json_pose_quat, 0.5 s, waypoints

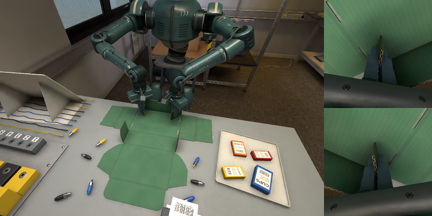R 496 -79 38, 1 0 -100, 68 -73 1, 2. L 491 96 36, 1 0 -100, -64 -76 -1, 2. Base. Camera 1038 159 581, -72 -17 -68, -23 97 0
{"right": {"position": [0.496, -0.079, 0.038], "rotation": [0.003, 0.931, 0.365, 0.004], "gripper": 0.002}, "left": {"position": [0.491, 0.096, 0.036], "rotation": [0.003, -0.939, 0.343, -0.003], "gripper": 0.002}, "base": [0.000, 0.000, 0.000]}

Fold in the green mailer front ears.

{"right": {"position": [0.507, -0.121, 0.036], "rotation": [-0.004, 0.996, -0.092, 0.004], "gripper": 0.026}, "left": {"position": [0.501, 0.139, 0.035], "rotation": [-0.009, -0.993, -0.114, -0.005], "gripper": 0.026}}
